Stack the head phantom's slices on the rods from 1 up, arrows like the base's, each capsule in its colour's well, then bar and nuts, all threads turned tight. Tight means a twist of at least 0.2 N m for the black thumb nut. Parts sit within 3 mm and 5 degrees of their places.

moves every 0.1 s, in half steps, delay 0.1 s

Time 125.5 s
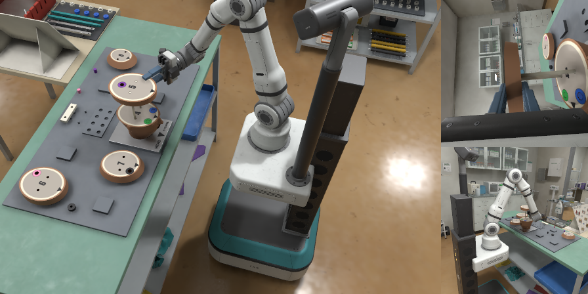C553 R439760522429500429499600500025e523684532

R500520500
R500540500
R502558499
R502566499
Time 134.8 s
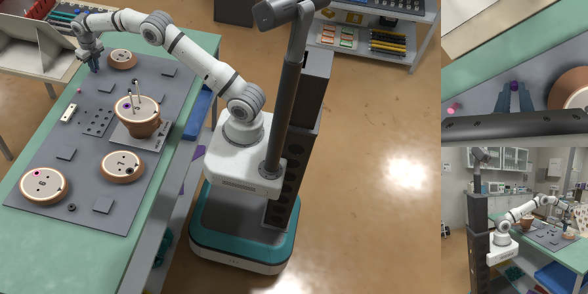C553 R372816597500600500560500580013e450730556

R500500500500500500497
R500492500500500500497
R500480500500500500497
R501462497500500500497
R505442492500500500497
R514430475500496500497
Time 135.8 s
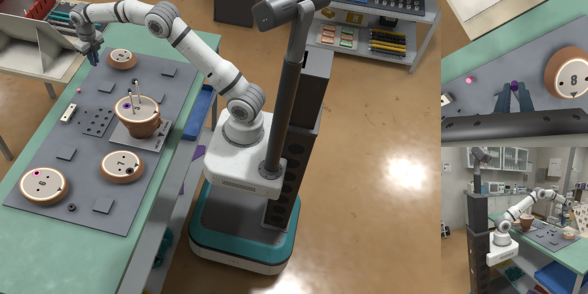C553 R377799588500600500556500583013e457715549

R549452420500488500497
R550454417500488500497
R550458415499488498497
R550460415499488498497
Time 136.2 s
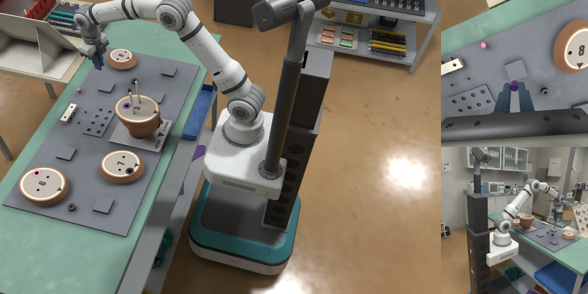C553 R387788571500600501549500587013e469700538

R550464415498488501497
R551466413498488501497
R553470412499488498497
R553476412499488498497
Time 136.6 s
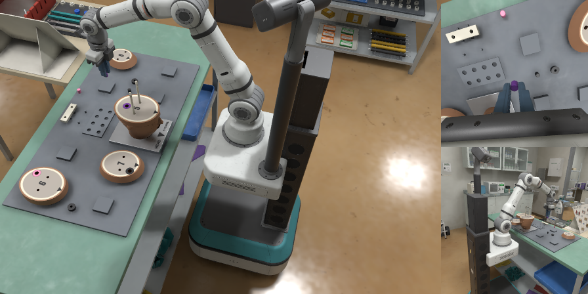C553 R398780552499600500541500591013e482689528

R553478412500488500497
R555480411500488500497
R554486410497488499497
R548492418497488499497
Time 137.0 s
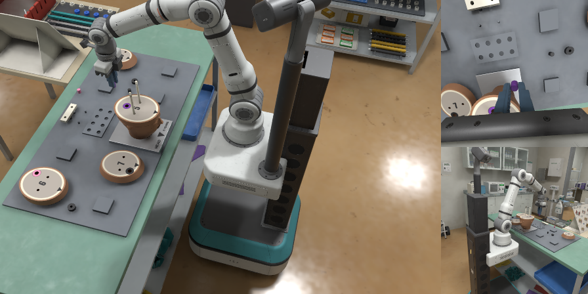C553 R409776533499600501532499595013e495683520

R541496432499490498497
R529502451500494500497
R516512473500496500497
R505514490497498499497
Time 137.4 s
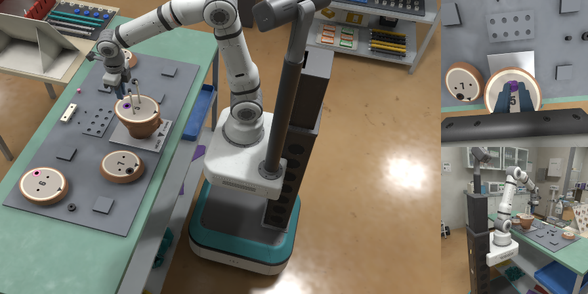C553 R418775518499600500526500597013e503680516

R499508498497500499497
R500502500500500500497
R500500500500500500497
R500500500
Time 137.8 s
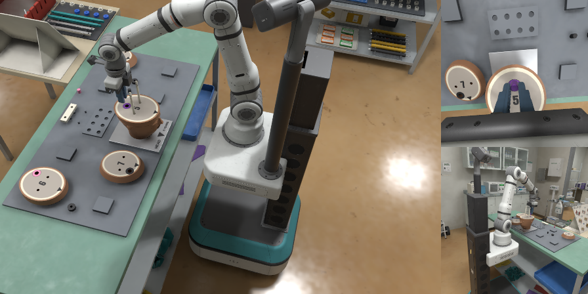C553 R419777516500600500525500597013e503680515

R503502501500500500497
R509506497500500500497
R513512495501500502497
R515516494501502502497
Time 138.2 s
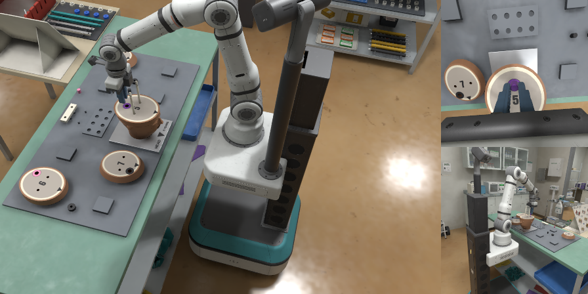C553 R419778516500600500525500597013e503680515

R511518496500502500497
R506518498500500500497
R500518500500498500497
R500516500500500500506
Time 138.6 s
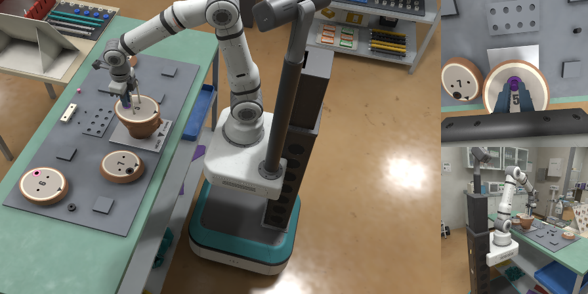C553 R422781515499600500525500597013e504680515

R500510500
hold
hold
hold
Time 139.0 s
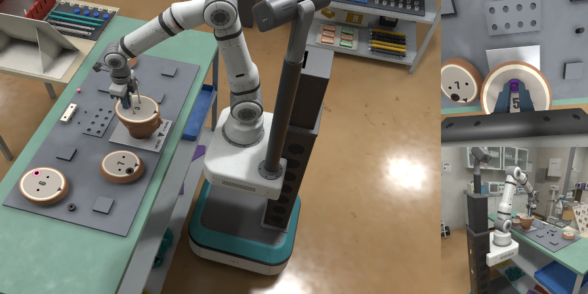C553 R422784515499600500525500597013e503680515

R500500500500500500510
R500500500500500500508
hold
hold
R500492500
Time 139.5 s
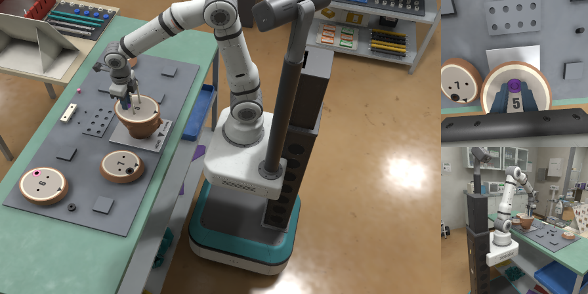C553 R421784515499600500525500597021e503680515

R500478500
R496472495502498499540
R486474486508496497540
R474486469514492497540
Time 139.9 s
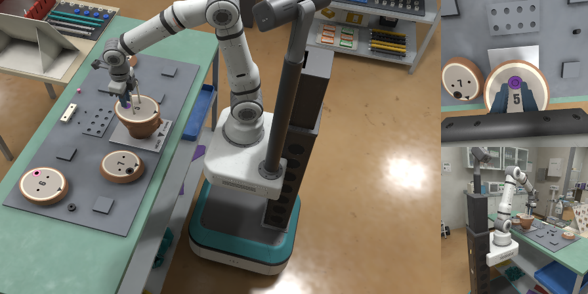C553 R421779515499600501525499597021e504680515

R462498450522486496540
R459504436528482496540
R460506425532482494537
R462506420533482496500
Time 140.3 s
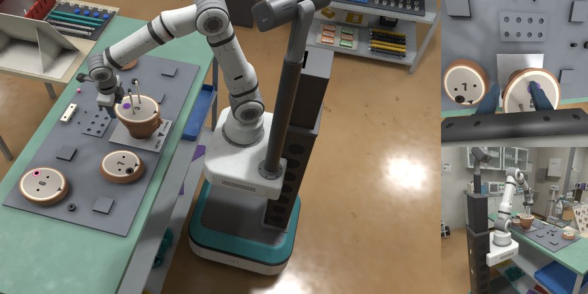C553 R413779503502598519514481597057e496682510

R466504419533480498500
R468504420532480499500
R470506419532482501500
R470508419533482503500
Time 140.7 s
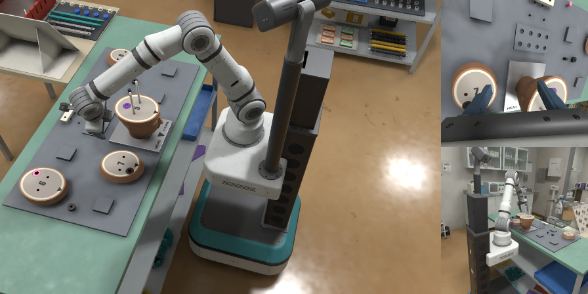C553 R406780486500591542500458591080e485689497

R470508419533480503500
R469510422533480503500
R466512425534480505500
R464514426533480507500
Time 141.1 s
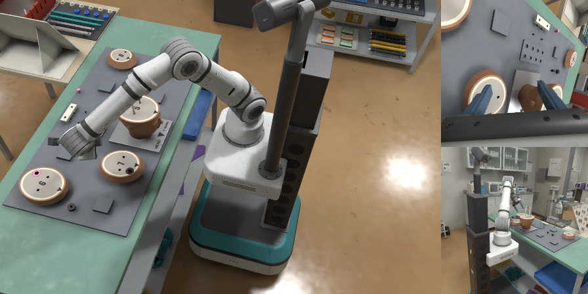C553 R399782469491577563490436576080e476699481

R463516428531480508500
R461518429531482508500
R457520431533482509500
R454524434532480512500
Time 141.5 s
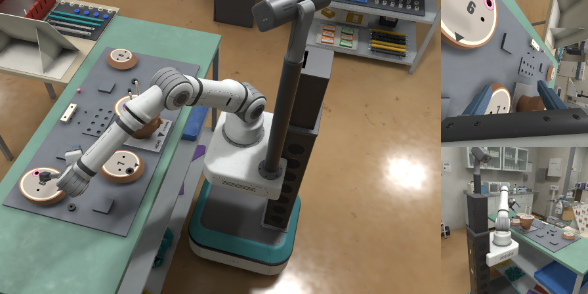C553 R390785454478560577484420557080e470713465

R451528437530480512500
R447528438530480512500
R444532440531480514500
R443534444529480515500
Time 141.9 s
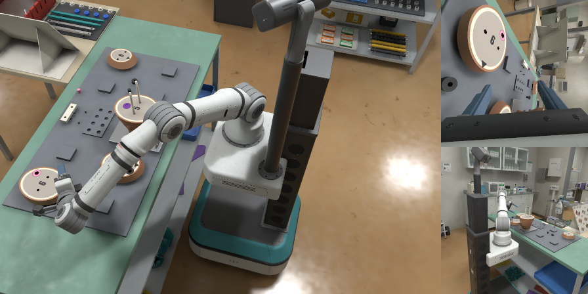C553 R379791440462538584485407535080e465733452

R443534451527480516500
R449528461522484513500
R465520475516488509500
R480510486508494505500
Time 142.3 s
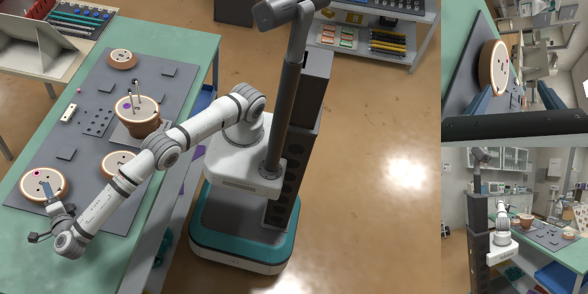C553 R369797430449518584491402516080e461757444

R492504495
hold
hold
hold
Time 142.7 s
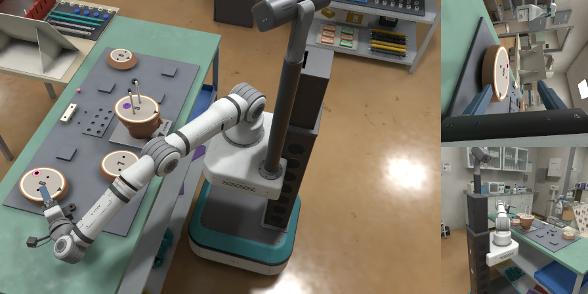C553 R367799429448515584493401514080e460764443

R499508503
R499518503
R498528505502498499500
R498532505
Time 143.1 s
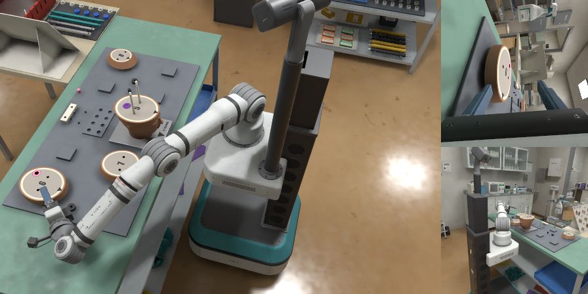C553 R367801429448515584492401514080e460765443

R498530505
R498524505
R496512508
R493502511
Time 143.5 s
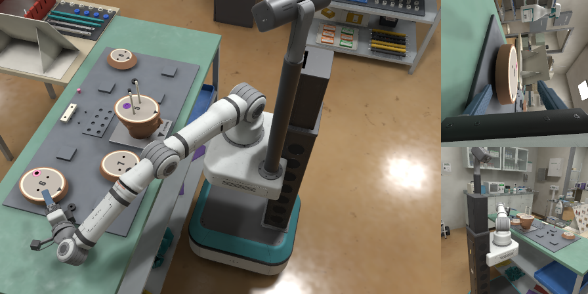C553 R366807431447515583492401513080e459768444

R489500517
R485500523
R484500527
R484500525
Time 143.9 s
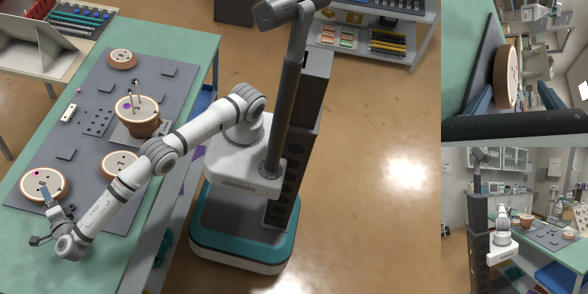C553 R363807435447515583492401513080e458766445

R488500519
R492500514499500498460
R495500510493500494460
R495500508488500492460
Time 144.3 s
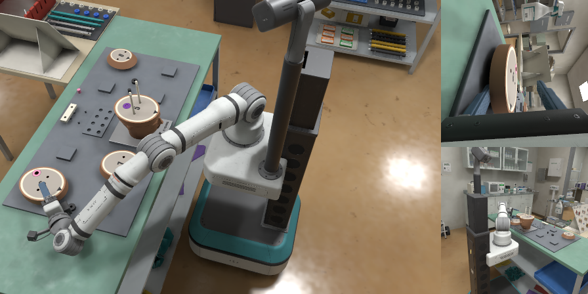C553 R361807438447516583491401514073e456764447

R497500503486500490460
R501506497486500490460
R503510497490500495460
R505510496497500499467
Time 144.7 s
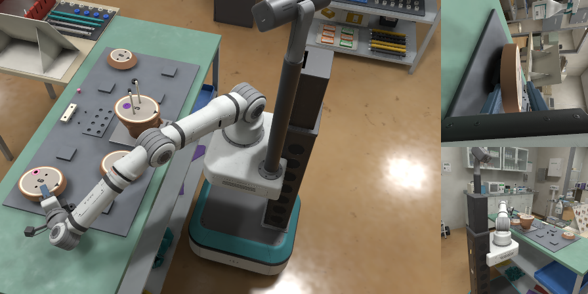C553 R361808439448528581485404523037e456759449

R503506497500500500500
R501502497
hold
R501502497499500498490
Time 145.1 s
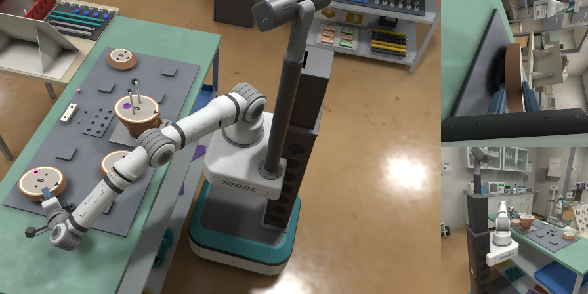C553 R361809439448528581485404523027e456760449

R501502497499500498490
R501498497497500499490
R503488497500500500500
R502472495503500501500
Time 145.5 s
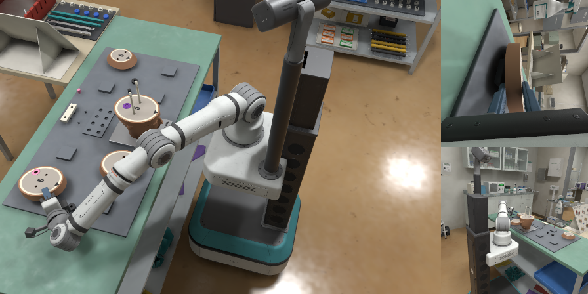C553 R361809439449527581485404523026e456760448

R504452492506500504500
R505434492509500507500
R505436496512500508500
R503456497509500507500
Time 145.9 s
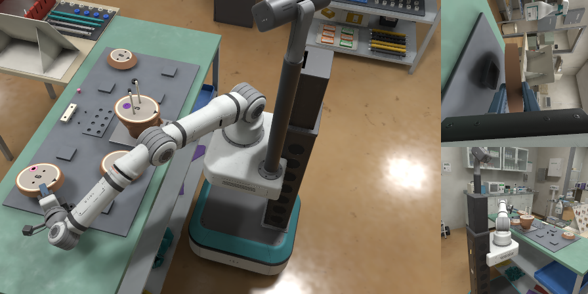C553 R362799437448522582488403519025e457757448

R499476498506500504500
hold
hold
R503498501503500503500
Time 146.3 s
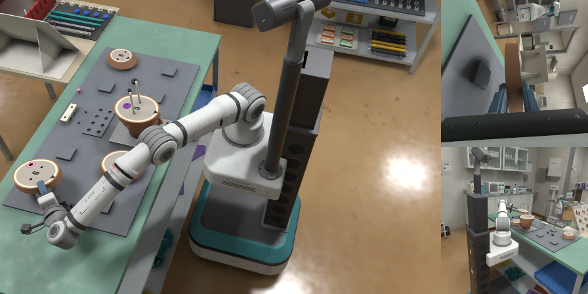C553 R362795437448520583489402516025e458755448

hold
hold
R500496500503500501500
hold
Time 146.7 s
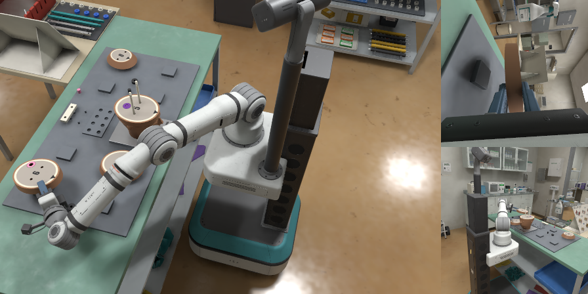C553 R362795437447519583490402516025e458755448

R504492505
R510482511503500503500
R523466521
R537450535505498502500
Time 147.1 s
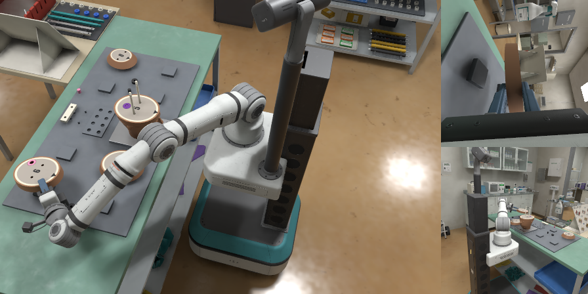C553 R363793438447518583490402515025e458752448

R549434546505498502500
R556426554506498504500
R561426556
R563428560506500504500
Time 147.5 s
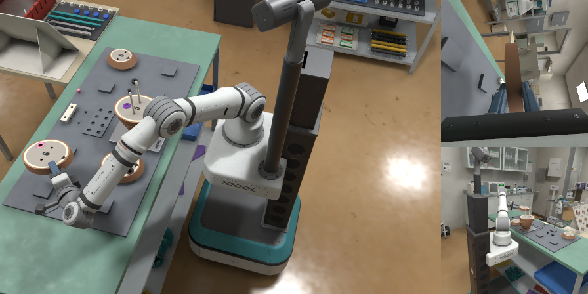C553 R374780448445515582492401512025e465730454

R565430559506498504500
R565434561506498504500
R568438562506500504500
R570442563506500504500
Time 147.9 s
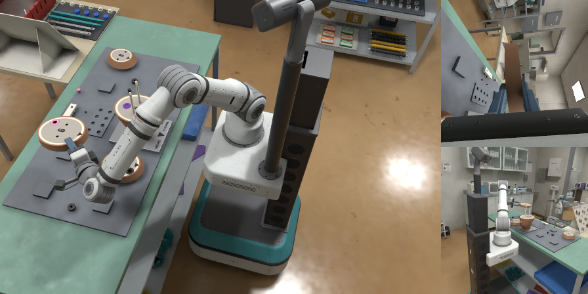C553 R388766461444512582493401510025e476709464

R570444563506498504500
R573446565506498504500
R575452564506498504500
R577460563506498504500
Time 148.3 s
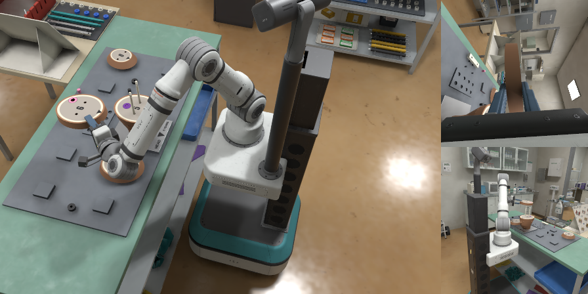C553 R403755475442508581495400507025e488694476

R578464567506498504500
R580470566506498504500
R582478566507498506500
R584488565507498506500
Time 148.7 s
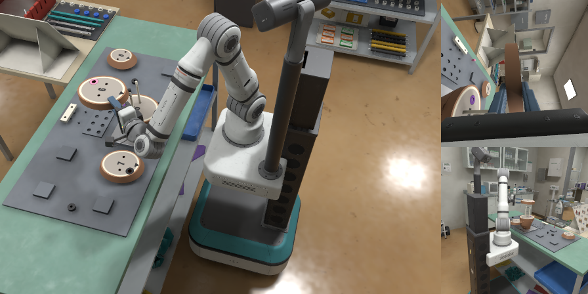C553 R420749489440505580497400504025e502684489

R581498562506500504500
R573506552506500504500
R554512536
R530518519503500503500
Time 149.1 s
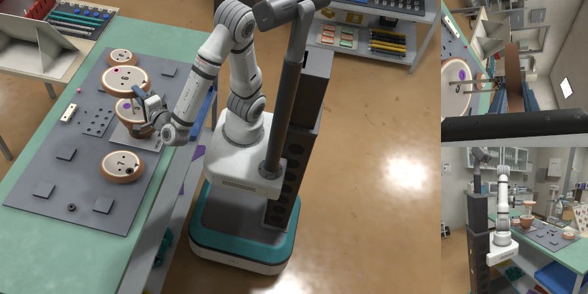C553 R437749501439501579500400501025e514679499

R512514508503500503500
R503506501
hold
hold
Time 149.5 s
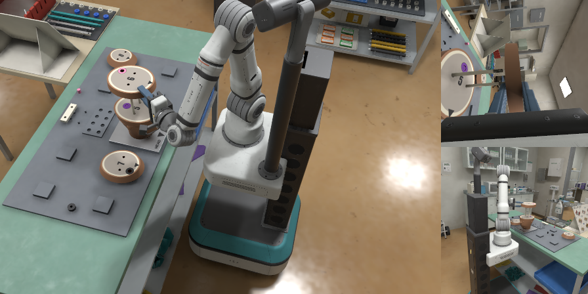C553 R439752503439500579501400501025e514679499

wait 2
R500498500
R499502498
R501506497
R501508497
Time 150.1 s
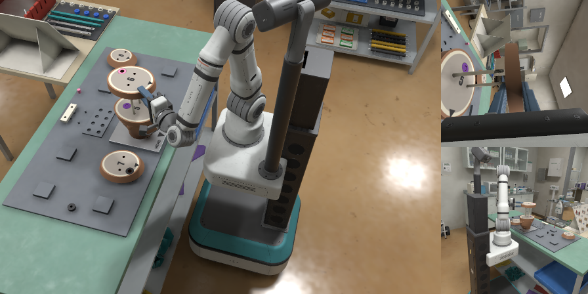C553 R439753502439500579501400501025e514679498

R501508497
R500510500
R500510500
R501508502
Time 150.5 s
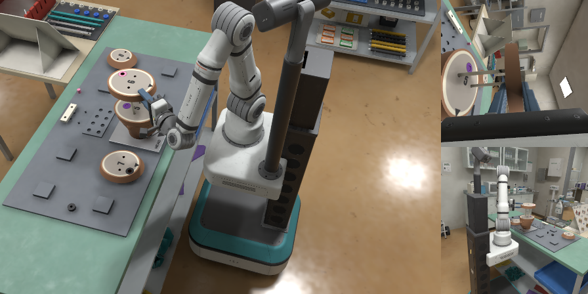C553 R439755502439500579501400500025e512680496

R502508499
R502510499
R500510500
R501508502
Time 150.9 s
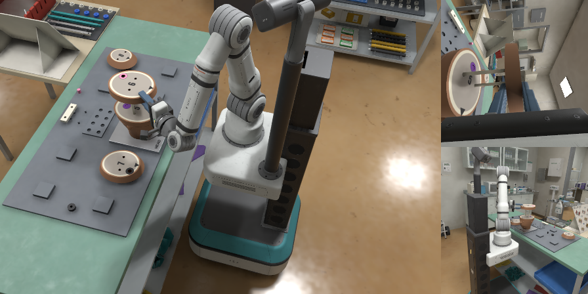C553 R439758502439500579501400500025e510681494

R501508502
R500508500
R500508500
R502504499
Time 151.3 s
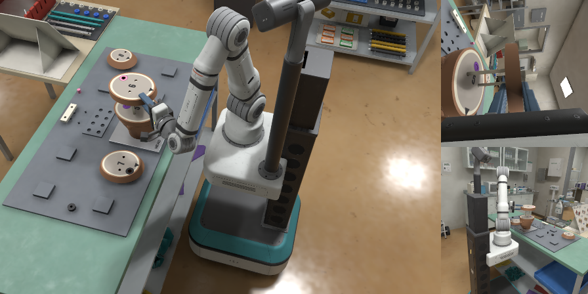C553 R439760502439500579501400500025e509681492

R502500499
R500498500
hold
hold
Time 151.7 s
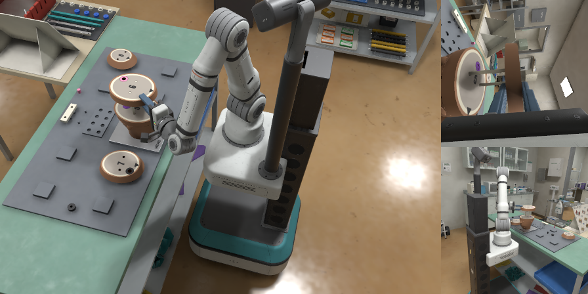C553 R439761502439500579501400500025e508682492

hold
R500508500
R500522500
R500542500
R502554499
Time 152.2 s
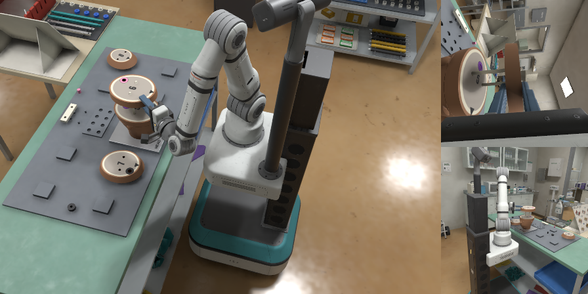C553 R439763502439500579501400500025e506683490

R502550499502500499500
R500538500499500498500
R501528502
R501520502498500501500
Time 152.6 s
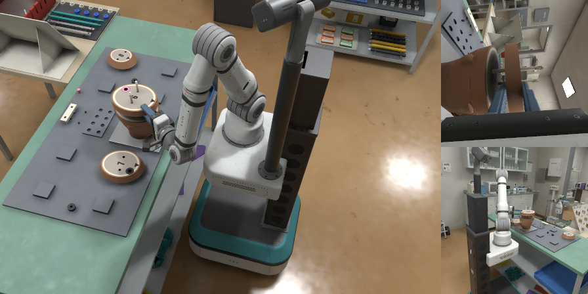C553 R439774502439501579499400501025e499687481

R502510499500500500500
hold
hold
hold
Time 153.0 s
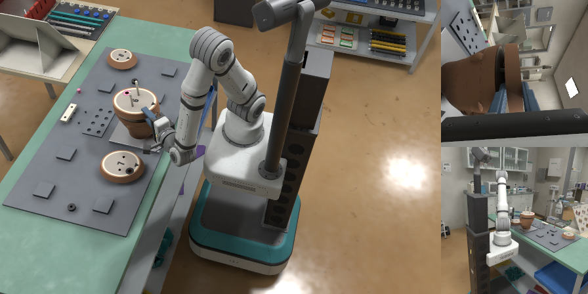C553 R439777502439503579498400503025e497689480

R500498500500500500510
R500498500500500500505
hold
hold
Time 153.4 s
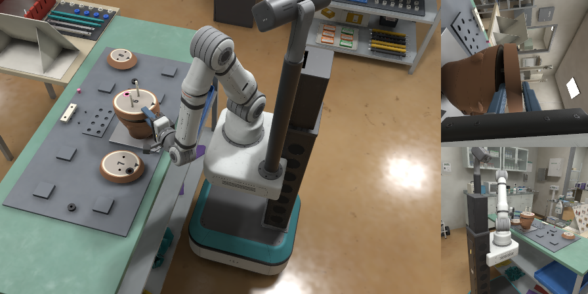C553 R439777502439504579498400503032e498688480

R503500497
R510500488
R518498479
R522496473
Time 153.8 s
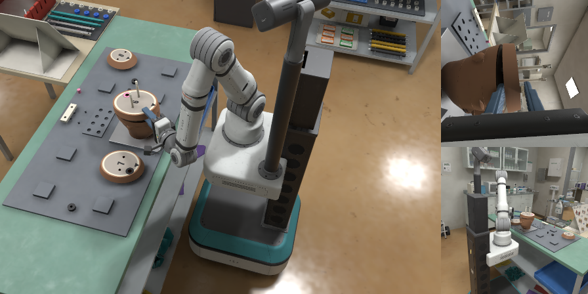C553 R440777500439504579498400503031e498689479

R525486469
R524474468
R510468471497502499496
R483470478494504496500
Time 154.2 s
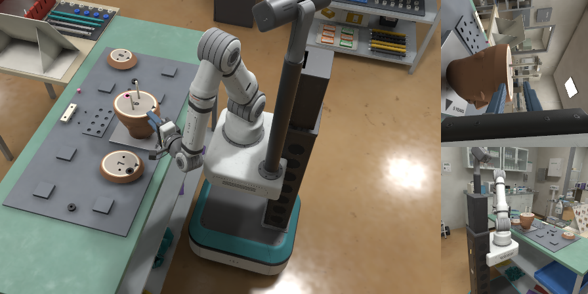C553 R445774494439504579498400503026e503688478

R450472486488506490500
R421476493480508486500
R403484502475510484500
R395492511472510481500
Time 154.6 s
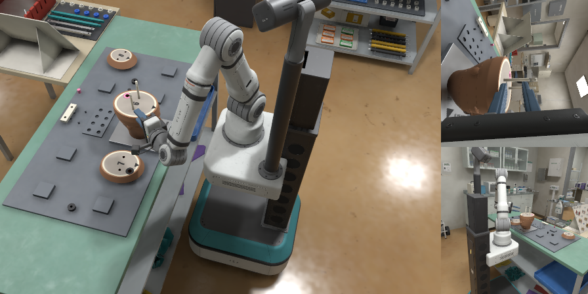C553 R433768492444518581491402515026e504685485

R395500522469510480500
R399508533469512480500
R406516541470512481500
R411524548468512482500
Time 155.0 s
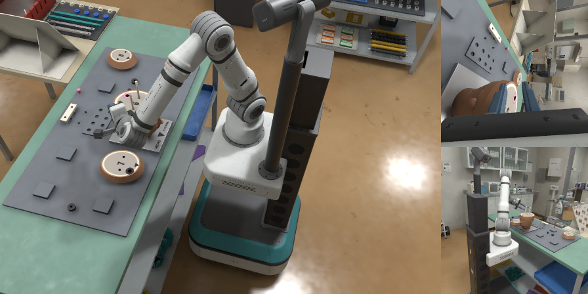C553 R411768497456543579479410537026e497685491

R418530556466512483500
R422534561464512483500
R426538566465512485500
R432540570465512487500
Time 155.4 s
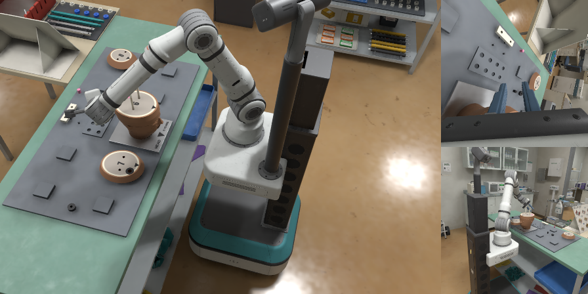C553 R394775509469566568473425561026e487687497

R436544575465512487500
R441544577465512487500
R444546580465510487500
R447546582466510489500
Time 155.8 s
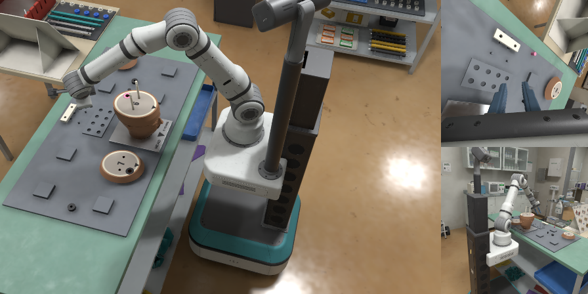C553 R380784526482584551473446580026e475693506

R452548582467512491500
R453548581467512491500
R457548584467512491500
R459548586467512493500
